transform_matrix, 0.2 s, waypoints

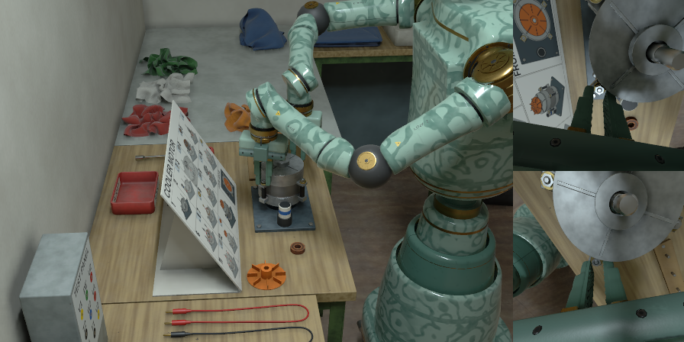R 437 -31 116, -1 1 -100, 96 -27 -1, 14. L 536 79 115, 1 -1 -100, -96 27 -1, 14. Base. Camera 634 1358 946, -5 -84 -53, -100 7 -1
right matrix: 0.266 0.964 -0.008 0.437 0.964 -0.266 0.009 -0.031 0.006 -0.010 -1.000 0.116; gripper: 0.014
left matrix: -0.274 -0.962 0.012 0.536 -0.962 0.274 -0.007 0.079 0.004 -0.013 -1.000 0.115; gripper: 0.014
base: 0.000 0.000 0.000

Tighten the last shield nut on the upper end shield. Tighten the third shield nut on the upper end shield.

right matrix: 0.277 0.961 -0.008 0.437 0.961 -0.277 0.008 -0.031 0.006 -0.010 -1.000 0.116
left matrix: -0.280 -0.960 0.011 0.537 -0.960 0.280 -0.007 0.078 0.004 -0.012 -1.000 0.115
